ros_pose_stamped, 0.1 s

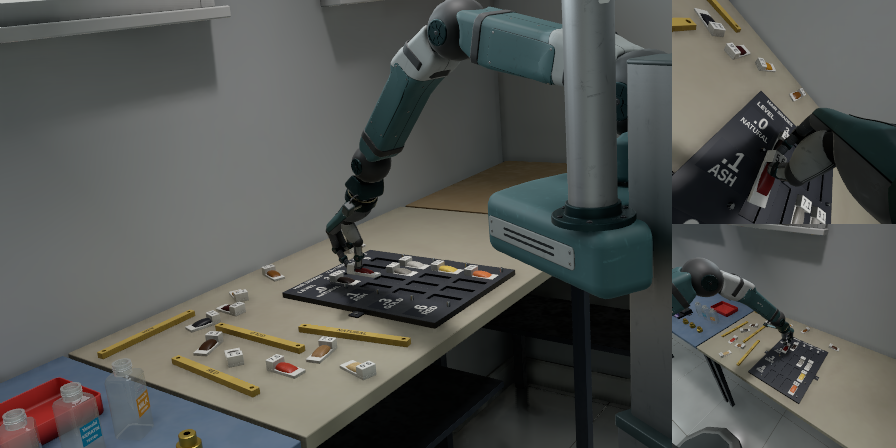R 712 188 68, -5 -15 -99, 90 43 -11, 7, tips 16 31 124, 16 61 125, 7 45 64. Base. Camera -769 707 582, 92 -30 -26, -34 -93 -11
pose: {position: {x: 0.7122, y: 0.1885, z: 0.0677}, orientation: {x: 0.529, y: 0.845, z: -0.078, w: 0.019}}
gripper: {position: 0.0067}
thumb: {thumb_x: 0.0156, thumb_y: 0.0312, thumb_z: 0.1244}
index: {index_x: 0.0156, index_y: 0.0613, index_z: 0.1250}
middle: {middle_x: 0.0068, middle_y: 0.0445, middle_z: 0.0644}
base: {forward: 0.0000, left: 0.0000, turn_left: 0.000}

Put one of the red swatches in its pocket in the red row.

pose: {position: {x: 0.7137, y: 0.1885, z: 0.0666}, orientation: {x: 0.528, y: 0.845, z: -0.078, w: 0.017}}
gripper: {position: 0.0000}
thumb: {thumb_x: 0.0154, thumb_y: 0.0373, thumb_z: 0.1230}
index: {index_x: 0.0163, index_y: 0.0566, index_z: 0.1239}
middle: {middle_x: 0.0067, middle_y: 0.0445, middle_z: 0.0643}
base: {forward: -0.0254, left: 0.0000, turn_left: 0.000}
